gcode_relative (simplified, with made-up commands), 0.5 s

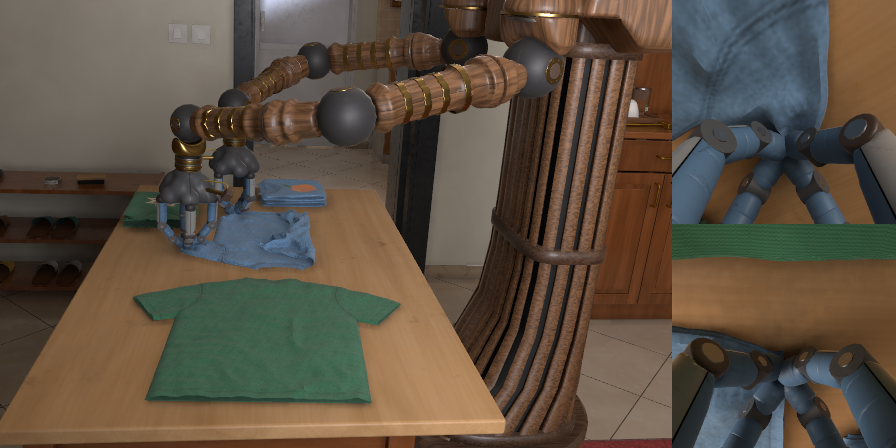R 707 -128 14, 1 -4 -100, -67 -74 3, 4, tips 0 -13 173, 7 -1 171, 0 11 172, -11 2 172. L 808 126 13, 4 -3 -100, -19 98 -3, 3, tips 0 12 172, 9 1 171, 0 -11 172, -8 1 171. Base. Camera 661 1616 584, -13 -94 -33, -99 11 5

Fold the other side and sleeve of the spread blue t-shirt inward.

T1 G91 G1 X-0.6 Y-0.1 Z4.7 A0.2 B-1.3 C0.0 S0.0
T1 M100 (thumb) 0.0 1.1 -0.4
T1 M100 (index) -1.0 -0.2 -0.6
T1 M100 (middle) 0.1 -1.2 -0.6
T1 M100 (ring) 1.1 -0.1 -0.5
T2 G91 G1 X0.2 Y0.4 Z7.7 A0.2 B-0.8 C0.4 S0.0
T2 M100 (thumb) 0.0 -1.9 0.1
T2 M100 (index) -2.3 0.6 -1.0
T2 M100 (middle) 0.0 1.9 -1.0
T2 M100 (ring) 2.9 0.5 -0.7
